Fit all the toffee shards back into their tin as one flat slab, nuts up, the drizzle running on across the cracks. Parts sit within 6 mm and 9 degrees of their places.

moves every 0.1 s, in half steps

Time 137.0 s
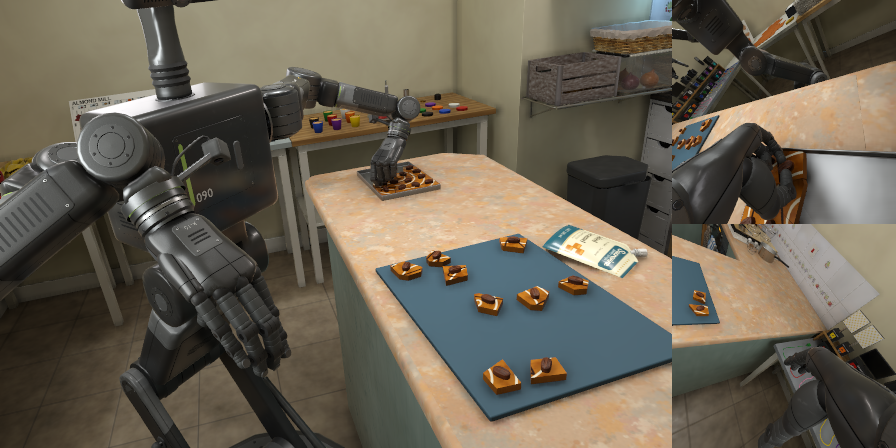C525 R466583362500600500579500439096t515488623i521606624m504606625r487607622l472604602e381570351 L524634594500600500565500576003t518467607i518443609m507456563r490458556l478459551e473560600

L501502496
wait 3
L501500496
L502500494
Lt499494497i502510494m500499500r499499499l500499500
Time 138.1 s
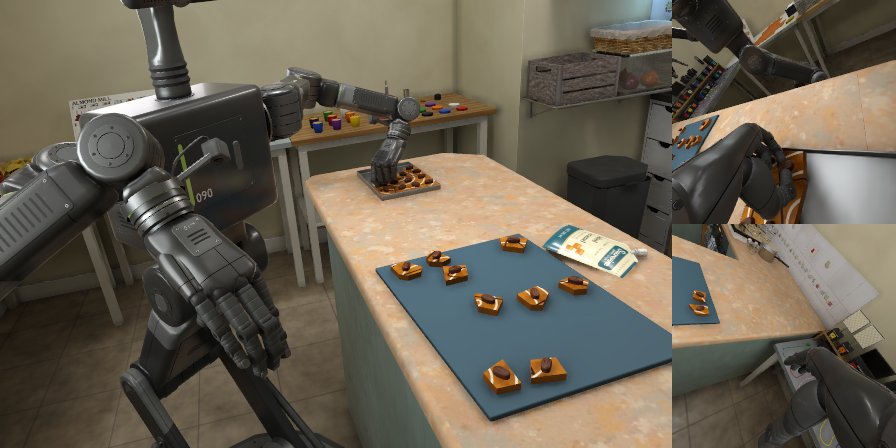C525 R466583362500600500579500439096t515488623i521606624m504606625r487607622l472604602e381570351 L524635594500600501565500576003t518467607i518443609m507455563r489457556l478458551e474560600

Lt500501500i500499500
L501498496t500502500i500498500
Lt500503501i500498500
L501494498t500504501i500497499
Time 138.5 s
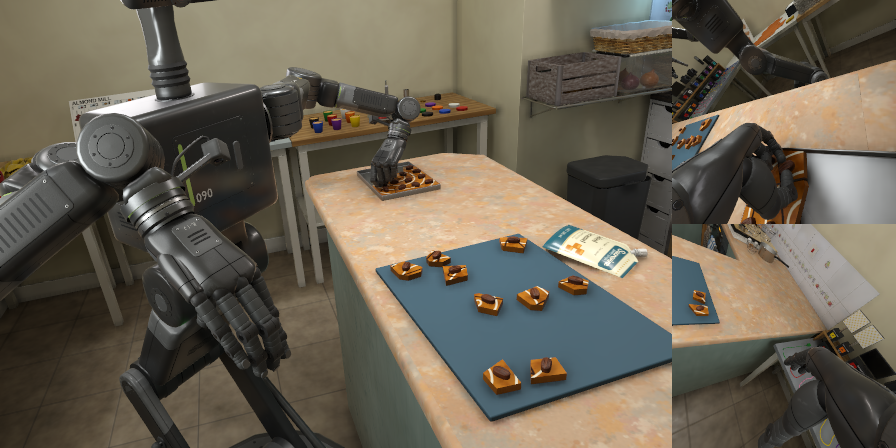C525 R466583362500600500579500439096t515488623i521606624m504606625r487607622l472604602e381570351 L524634594500600500565500576005t519468607i518441609m507456563r490458556l477459551e474560600

L501482498t499509501i499491499m500501504r500501502l500500502
L504470495t498511499i499490499m500501507r500501506l501501503
L517462476t498506499m500501507r500501505l501502506
L536462454t499500499m499500506
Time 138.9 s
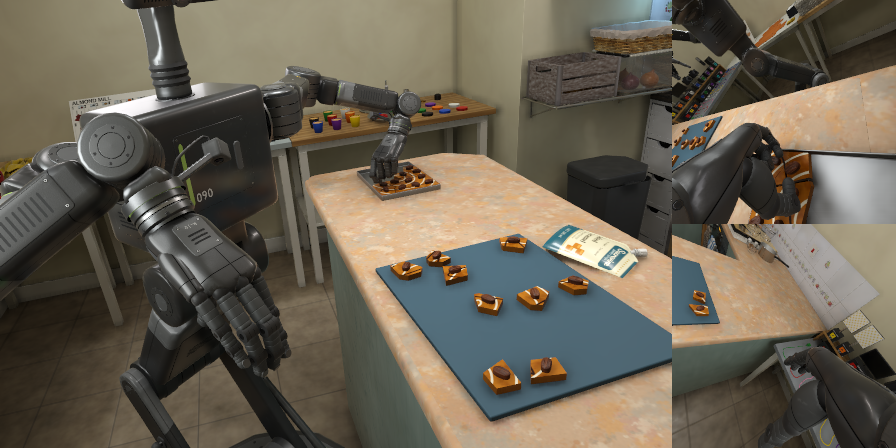C525 R466583363500600500579500439096t515488623i521606624m504606625r487607622l472604602e381570351 L525630593500600500565500576020t517479607i517431608m507457569r491459561l478460555e473559600

L562468423m499499504r499499504l500500503e545504493
L579478401500502500500m500499503l501500502e566510488
L591488386r500500502
L591494380r500500501l501500501
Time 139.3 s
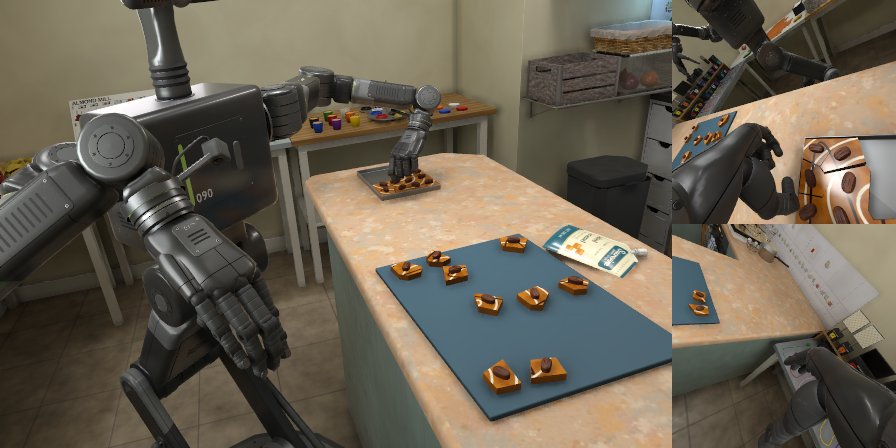C525 R466583362500600500579500439096t515488623i521606624m504606625r487607622l472604602e381570351 L539626576500600500565500576018t517477606i517430608m506456574r490459564l479461558e485560598

L584498380r500501501l500500501
L581498376500502500500
L576498374r500501501
L571498369
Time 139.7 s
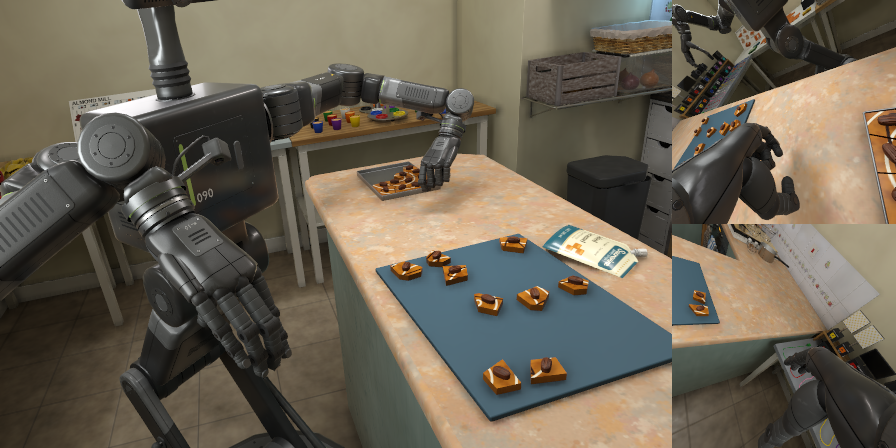C525 R466583362500600500579500439096t515488623i521606624m504606625r487607622l472604602e381570351 L555626553499600501566500575018t517476606i517430608m506456574r490460565l479461559e504559590

L563496363
L554496362499502497500
L543496358
L533498357
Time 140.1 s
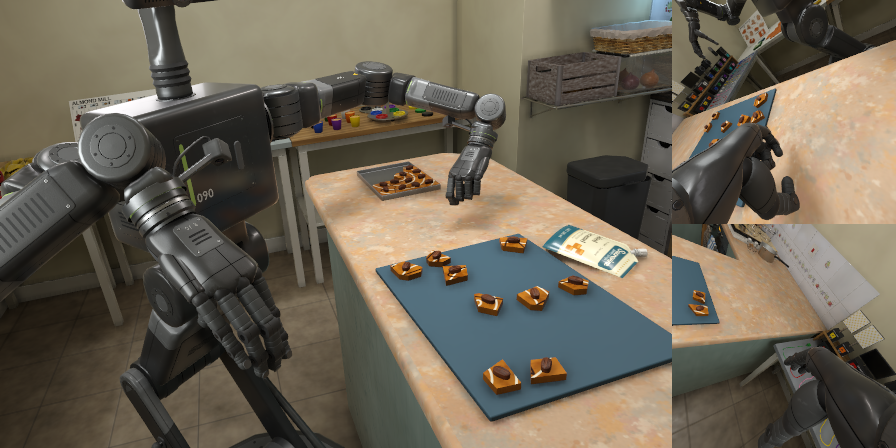C525 R466583362500600500579500439096t515488623i521606624m504606625r487607622l472604602e381570351 L566626527500600500567500574018t517476606i517430608m506456574r490460566l478461559e521559578

L521498354e569494427
L511498353500502500500
L500496353
L490498354498502499500
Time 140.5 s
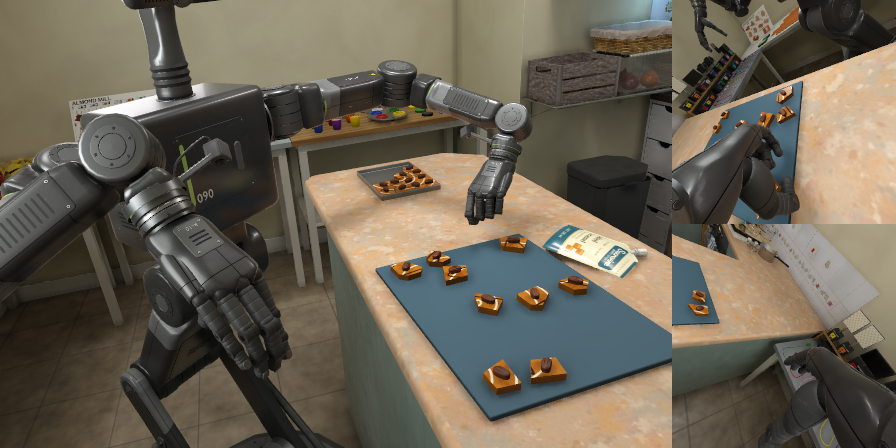C525 R466583362500600500579500439096t515488623i521606624m504606625r487607622l472604602e381570351 L569626499499600501568500574018t517476606i517430608m506456574r490460566l478461559e534558563

L481498355
L474498356498502499500e539496416
L469496359e537494409
L464496359e533494403
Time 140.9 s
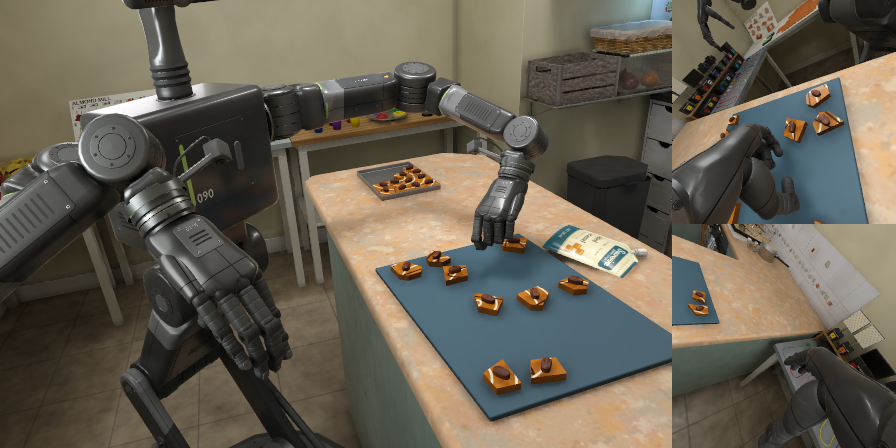C525 R466583362500600500579500439096t515488623i521606624m504606625r487607622l472604602e381570351 L565625471500600500568500573018t517476606i517430608m506456574r490460566l478461559e542557546

L459500362e527502401
L459502366499502497500e519500402
L460512381e515510407
L467516405e507510422
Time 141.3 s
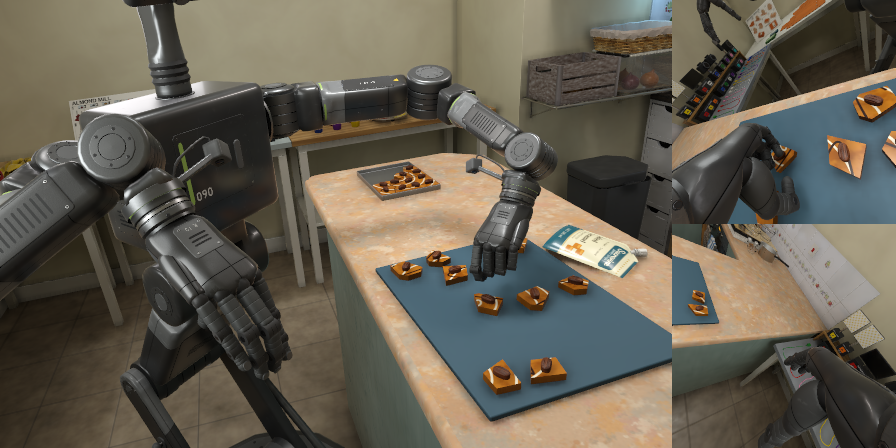C525 R466583362500600500579500439096t515488623i521606624m504606625r487607622l472604602e381569351 L558626445500600500569500572018t517476606i517430608m506456574r490460566l478461559e546558527

L477522441e503516450
L488516470e501508473
L494516494e500506489
Le501504498
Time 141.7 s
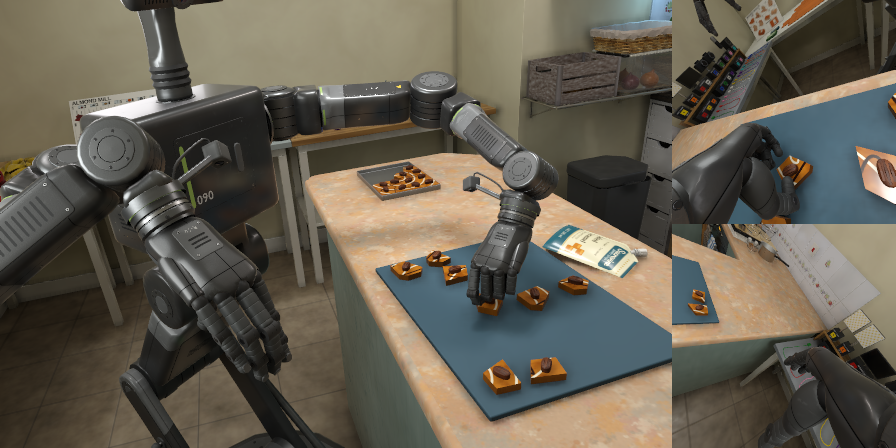C525 R466583362500600500579500439096t515488623i521606624m504606625r487607622l472604602e381570351 L555631437500600501569499572018t517476606i517430608m506456574r490460566l478461559e547560520

hold
L499502502
hold
L501496504
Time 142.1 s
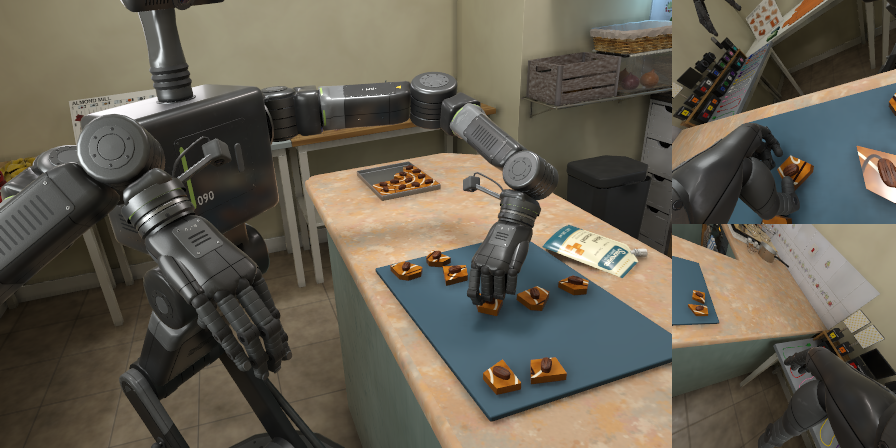C525 R466583362500600500579500439096t515488623i521606624m504606625r487607622l472604602e381571351 L555630436500600500569500572018t517476606i517430608m506456574r490460566l478461559e547560520

L501496509499502502500
L500496511
hold
L499498504
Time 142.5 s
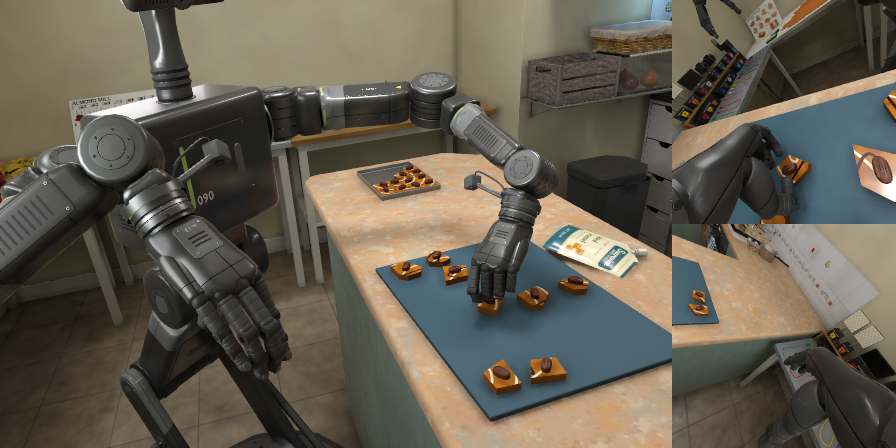C525 R466583362500600500579500439096t515488623i521606624m504606625r487607622l472604602e381571351 L555630438500600500570500572018t517476606i517430608m506456574r490460566l478461559e547560521

hold
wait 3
L498496506
hold
hold
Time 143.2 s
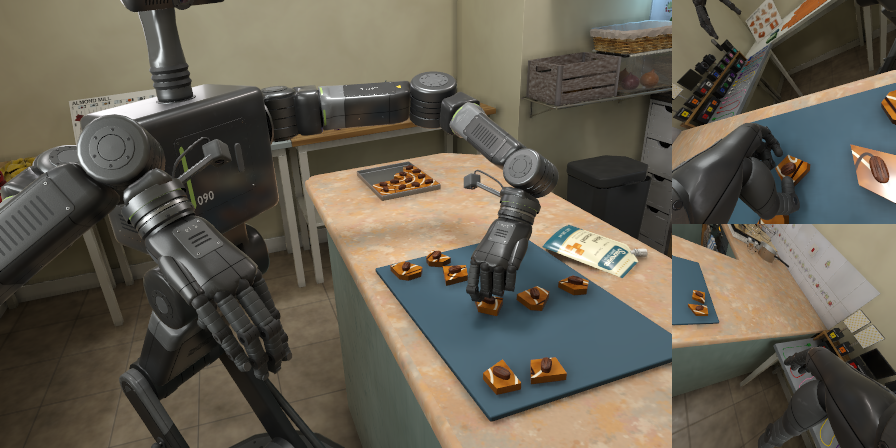C525 R466583362500600500579500439096t515488623i521606624m504606625r487607622l472604602e381571351 L555630438500600500570500572018t517476606i517430608m506456574r490460566l478461559e547560521

hold
L497510501t500498500i500502500
L497520501t500495500i500505500
L497520501
L499508502498500499500i501505500
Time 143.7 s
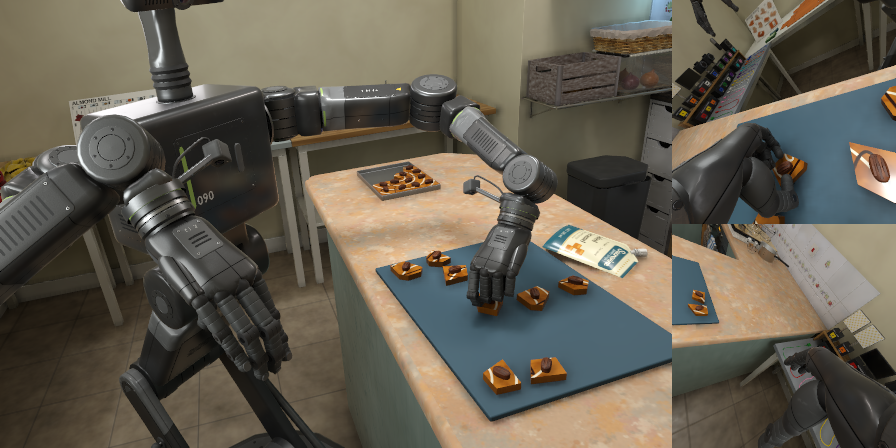C525 R466583362500600500579500439096t515488623i521606624m504606625r487607622l472604602e381571351 L555633438500600500570500572013t517473606i517434608m506456574r490460566l478461559e547562521

Li501505500
Lt501498500i501505500
Lt500498500i500505500
Lt500497500i500505500
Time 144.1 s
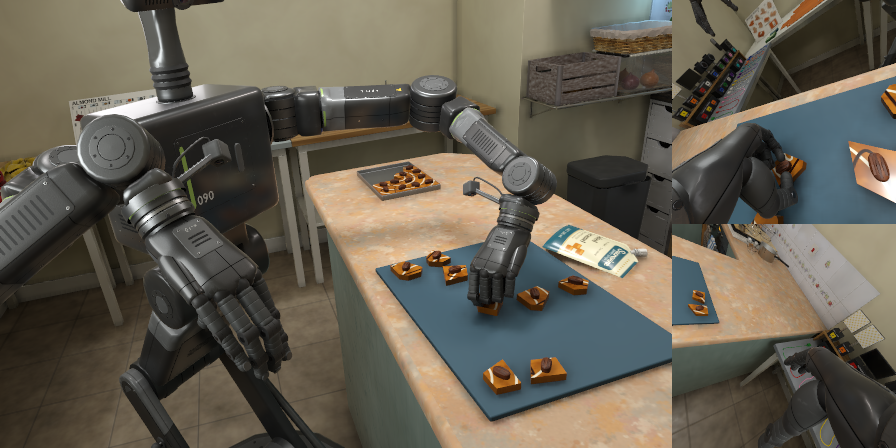C525 R466583362500600500579500439096t515488623i521606624m504606625r487607622l472604602e381571351 L555633438500600499570501572007t517470606i518440608m506456574r490460566l478461559e547562521

Lt500496500i500505500
Lt500496500i500505500
Lt500500499i500501499
L499492502t501498498i501504497m500500499r500500499l500500499
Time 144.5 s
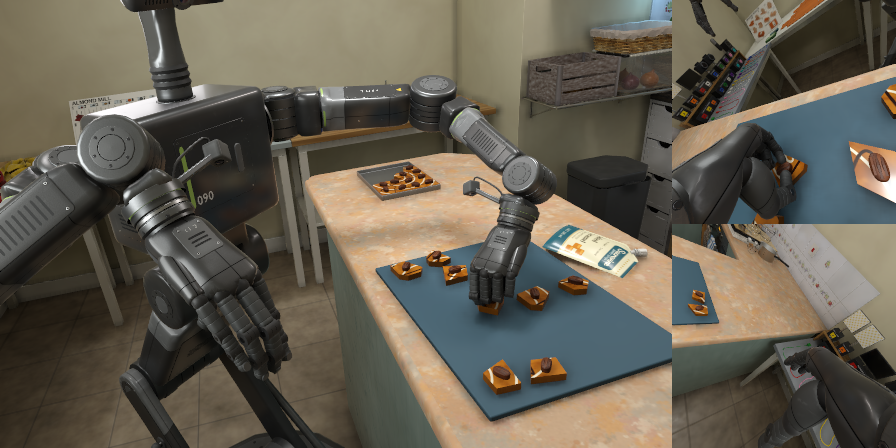C525 R466583362500600500579500439096t515488623i521606624m504606625r487607622l472604602e381571351 L555633438500600499570501572004t517468607i518443608m507456574r490460566l478461559e547562521

L499480502t501494497i501506496m500500497r500500497l501500497
L502466513500492500500t501493497i502507496e499476519
L503458537500480500500m500500497r500500497l501499497
L511460568500462500500t500492496i502509496m500500497r500500497
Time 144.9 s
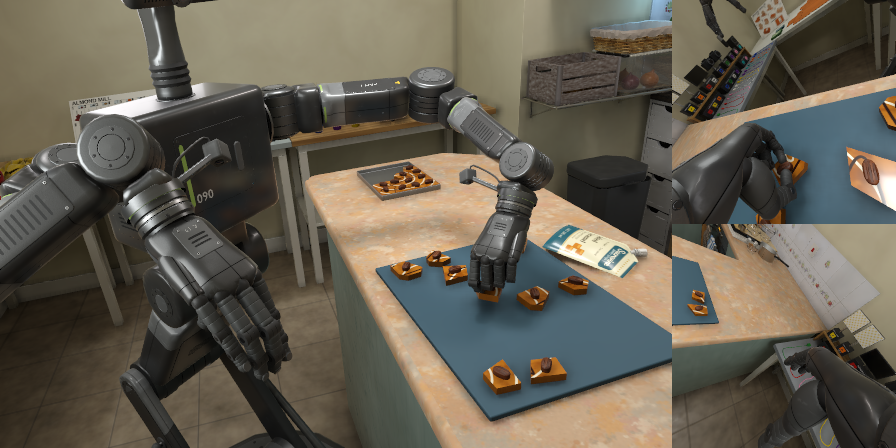C525 R466583362500600500579500439096t515488623i521606624m504606625r487607622l472604602e381570351 L556627442500600500564500577003t518467607i520443608m507456570r490460562l479460556e547558525

L517470593500446500500i501509495m500500497l500500498
L520480609500436500500m500500497r500500497l500500498
L520490616500432500500e455484635
Re498498499 L518496615500432500500m500500497r500499497l500499498e443488626
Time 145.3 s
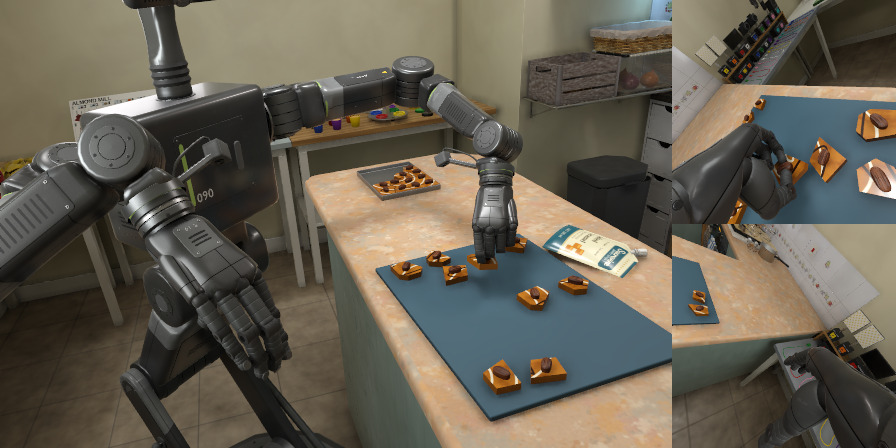C525 R466583362500600500579500439096t515488623i521606624m504606625r487607622l472604602e381570351 L560624463500600500527500596003t518467607i519443609m507456567r490460559l479460553e540555550

L515498612499432502500
L512500613499432502500m500500497l500499498
L511498610502432501500m500499498r500499499
L510498612502432501500
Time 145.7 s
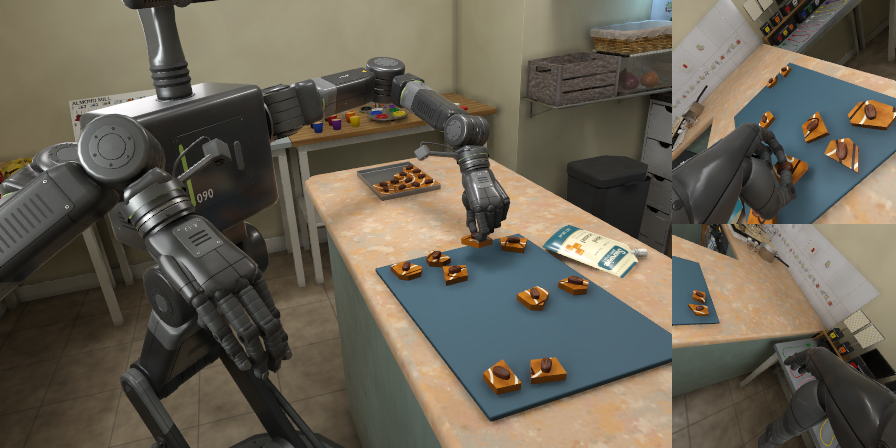C525 R466583362500600500579500439096t515488623i521606624m504606625r487607622l472604602e381570351 L562624484500600499482501598003t518467607i519443609m507455564r490459557l478459551e526556573

L506498611502432501500
L504498612500430500500m500500499r499499499
L502498611502430501500
L499498613502430501500e397534560
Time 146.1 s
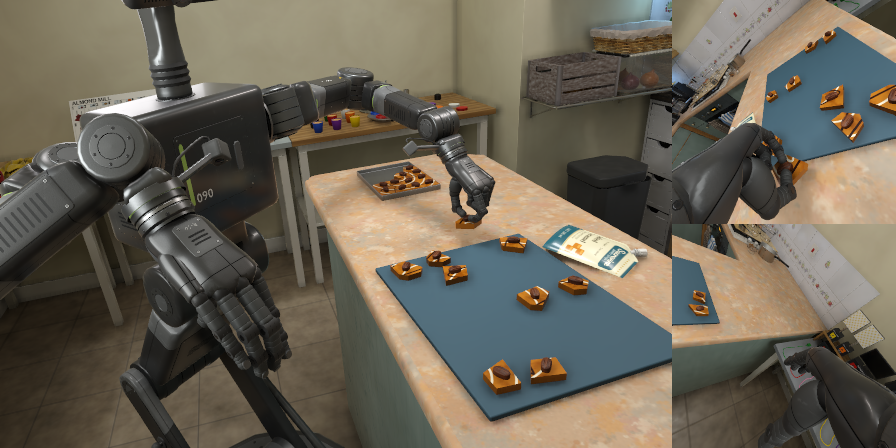C525 R466583362500600500579500439096t515488623i521606624m504606625r487607622l472604602e381570351 L563624506500600499440500580003t518467607i519443609m507455563r490458556l478459551e508562588

L496498611502430501500e399538548
L493500608500430500500
L489500607502432501500
L484498607502432501500
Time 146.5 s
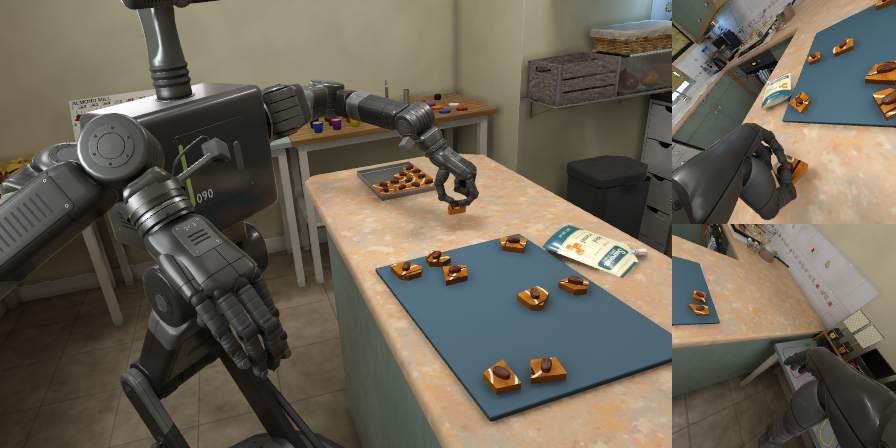C525 R466583362500600500579500439096t515488623i521606624m504606625r487607622l472604602e381570351 L561624527500600499411500545003t518467607i519443609m507455563r490458556l478459551e489568596

L481498606502432501500e410526518
L478500607500430500500e413530511
L476500606500430500500e421526505
L472500607502430501500e427520503
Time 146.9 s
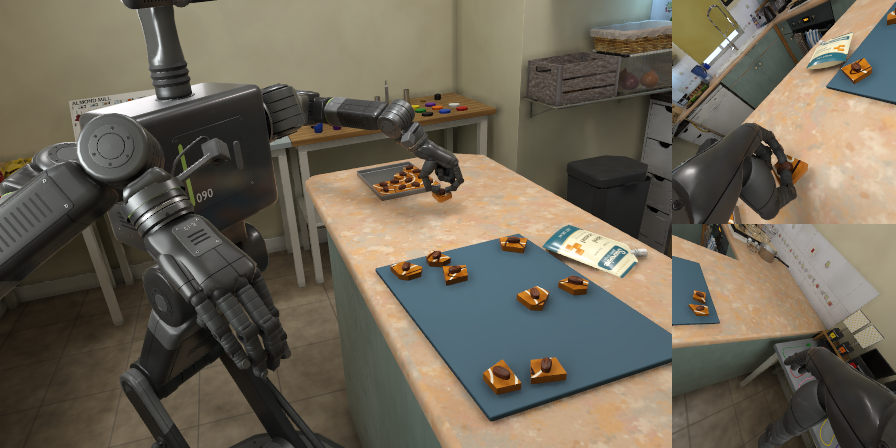C525 R466583362500600500579500439096t515488623i521606624m504606625r487607622l472604602e381570351 L556624549501600499400501500003t518467607i519443609m507455563r490458556l478459551e472573599

L469498604501432503500e434518499
L465498602501432503500e437520496
L462498603502432501500
L460500605502430501500
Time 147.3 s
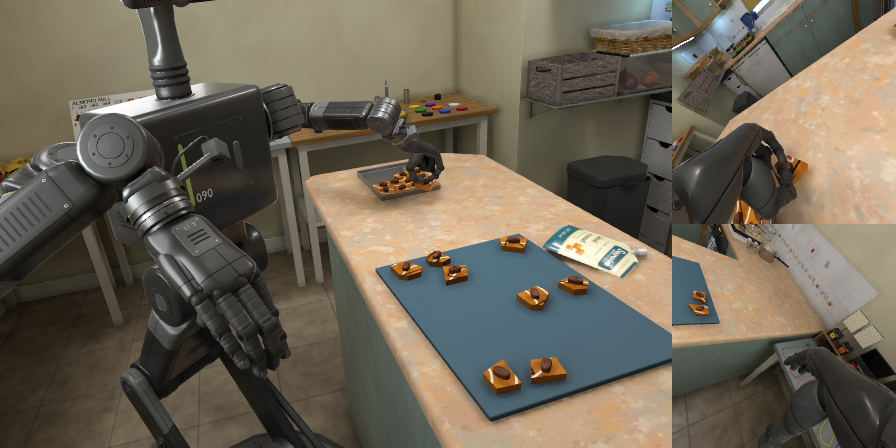C525 R466583362500600500579500439096t515488623i521606624m504606625r487607622l472604602e381570351 L549624569500600499410500456003t518467607i519443609m507455563r490458556l478459551e459577598

L457500601502432501500e457476501
L454500602502430501500e466448507
L452500602502432501500e468450505
L453500600500432500500e473456503
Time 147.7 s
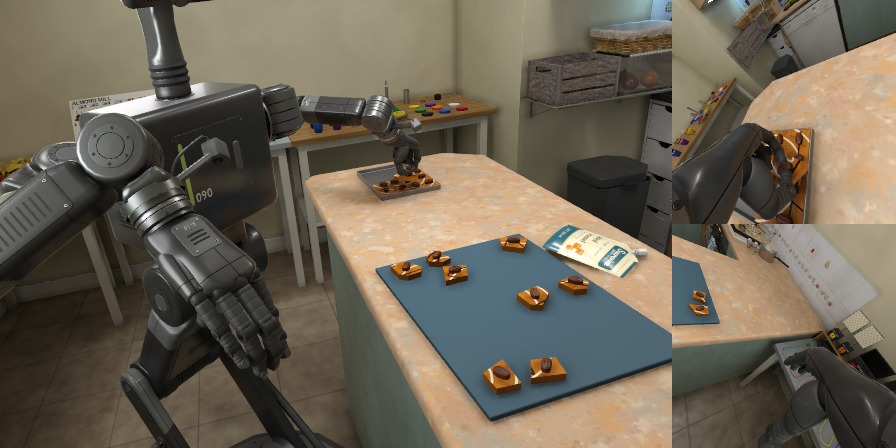C525 R466583362500600500579500439096t515488623i521606624m504606625r487607622l472604602e381570351 L540624589501600500439500421003t518467607i519443609m507455563r490458556l478459551e452570598

L451504599499432502500e480464501
L456506592501438503500e488458504
L460510579502446501500e495464502
L471514557502460501500e501466503
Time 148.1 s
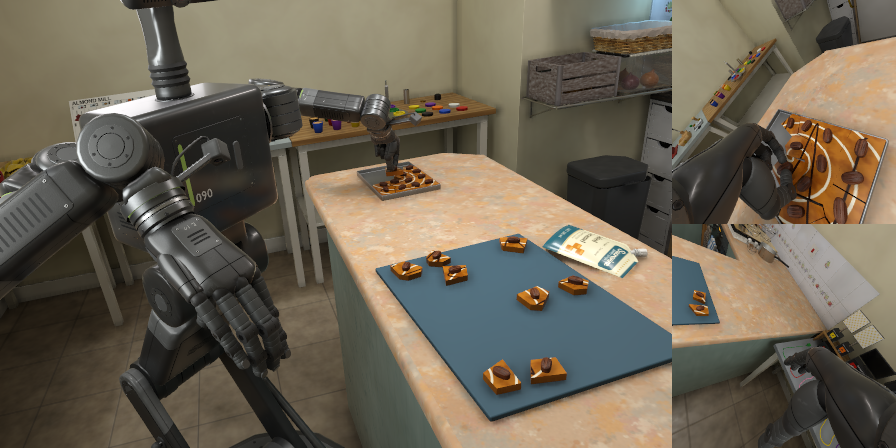C525 R466583362500600500579500439096t515488623i521606624m504606625r487607622l472604602e381570351 L531626606500600500475500403003t518467607i519443609m507455563r490458556l478459551e449563599

L483516536500474500500e506476502
L492514516500488500500e508486501
L499506504e506492500
Le500496500
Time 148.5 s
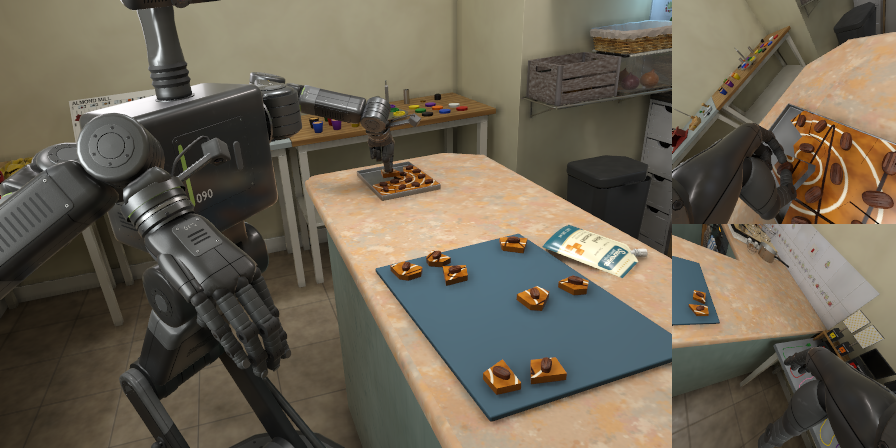C525 R466583362500600500579500439096t515488623i521606624m504606625r487607622l472604602e381570351 L529629610500600500483500401003t518467607i519443609m507455563r490458556l478459551e449560599

hold
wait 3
L501498496
L502498494
hold
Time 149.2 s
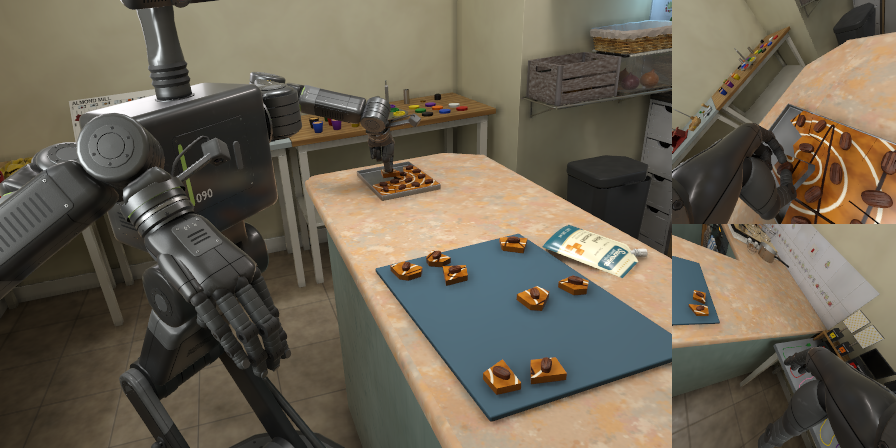C525 R466583362500600500579500439096t515488623i521606624m504606625r487607622l472604602e381570351 L529629609501600500483500402003t518467607i519443609m507455562r489458556l478459551e450560599

hold
hold
L503504499
L503512499501500503500e512490502
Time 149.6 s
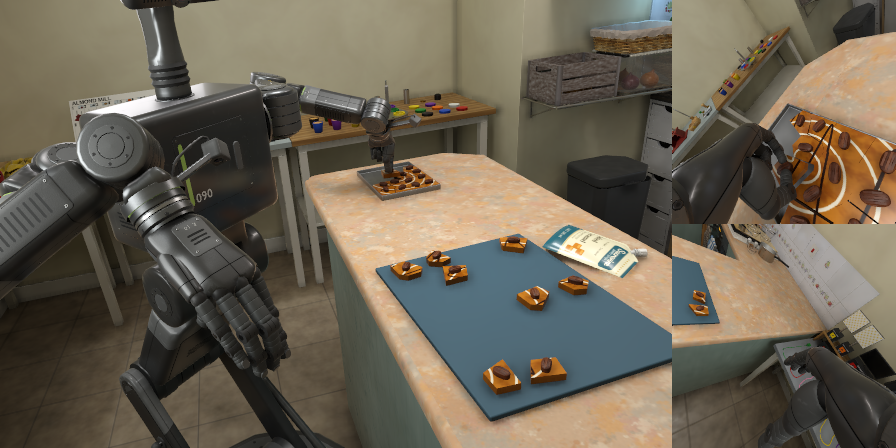C525 R466583362500600500579500439096t515488623i521606624m504606625r487607622l472604602e381570351 L530629609500600500482500402003t518467607i519443609m507455562r490458556l478459551e450560599

L501518498e514482503
L501520498e514480503
L504516495e512490502
L506512494
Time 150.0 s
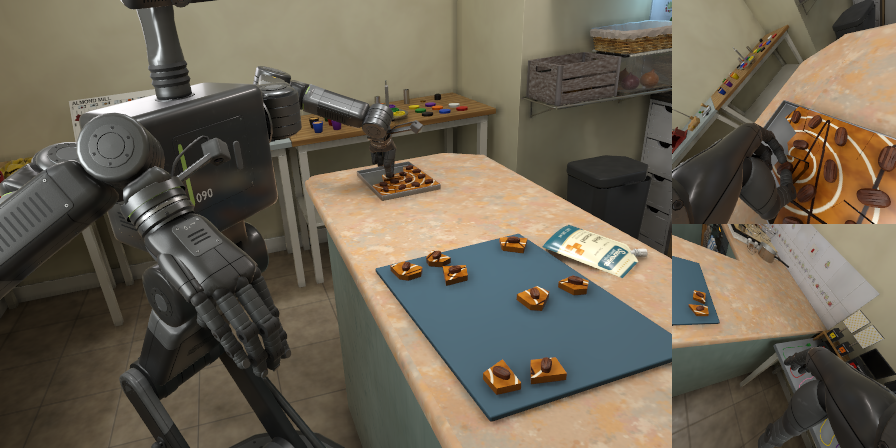C525 R466583362500600500579500439096t515488623i521606624m504606625r487607622l472604602e381570351 L530633609499600500482500402003t518467607i519443609m507455563r489458556l478459551e453557600

L506508496
L503506497
hold
hold
hold
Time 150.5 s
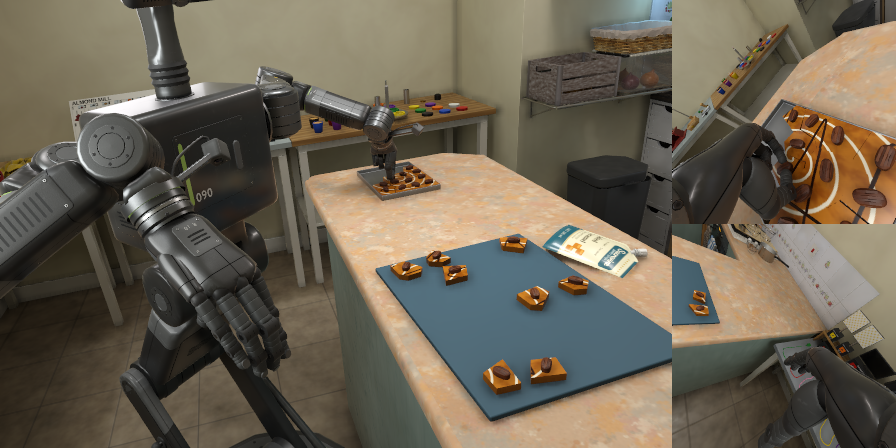C525 R466583362500600500579500439096t515488623i521606624m504606625r487607622l472604602e381570351 L530634609499600500482500402003t518467607i519443609m507455563r490458556l478459551e454558600

L501500498t500496498i500505498
Lt501500500i500501500
Lt500501500i500499500
L501498498t500502500i500498500
L501496498t500503501i500497500
L501492498t500504501i500497500
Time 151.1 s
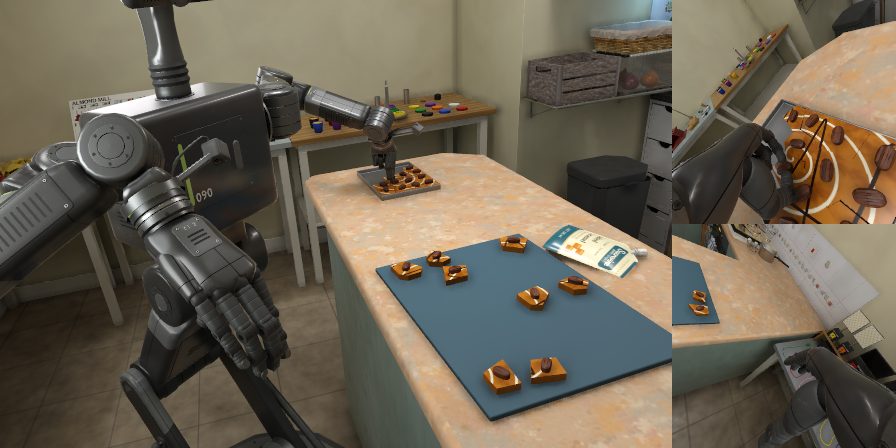C525 R466583362500600500579500439096t515488623i521606624m504606625r487607622l472604602e381570351 L530634609499600500482500402007t518470607i519440609m507455563r490458556l478459551e454558600

L501482498t499508500i499491499m500501504r500500503l500501502
L503470492t499507499i498490499m500501506r500501504l501502505
L513460471500508500500t499504499m500500507r501503505l500501504
L528460440500516500500m500500506r500501505
